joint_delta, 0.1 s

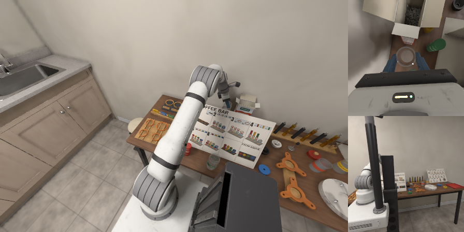R joints 97 53 68 -32 53 85, -122 -705 158, -45 -14 -89, -28 96 -1, 51. Torso joints 476. Base. Head -66 47. Camera -44 77 757, 28 -62 -73, -91 -41 0

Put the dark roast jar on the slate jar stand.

R479473475518552482491 E500500
